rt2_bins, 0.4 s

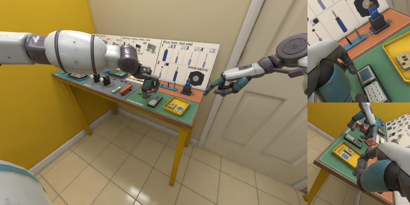R 793 35 104, -1 11 -99, -9 99 11, 0, tips 44 96 117, 40 136 150, 7 50 80. L 702 373 42, -1 -7 -100, -100 -2 1, 29, tips 24 -24 133, 24 -93 135, 9 -55 93. Camera 248 49 399, 67 45 -59, 56 -83 0

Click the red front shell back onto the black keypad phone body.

0 128 128 128 128 128 128 255 128 128 128 128 128 128 128 128 128 168 171 129 127 124 79 191 128 128 128 128 128 128 128 128 128
